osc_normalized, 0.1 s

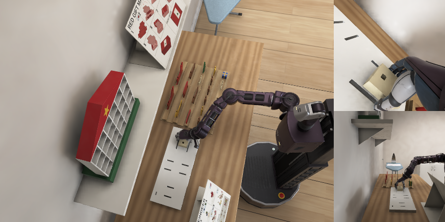R 646 -71 46, 1 0 -100, 97 -25 1, 70, tips 12 -2 104, 18 81 106, 4 81 105, -11 83 102, -24 83 89. Base. Camera 618 535 1794, 7 -42 -90, -100 1 -8

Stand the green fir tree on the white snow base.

[0.000, 0.000, 0.044, 0.000, 0.000, 0.000, -0.75, 0.000, 0.000, 0.000, 0.000, 0.000, 0.000, 0.000, 0.000, 0.000, 0.000, 0.000, 0.000, 0.000, -0.007, -0.003, 0.000, 0.000, 0.000]
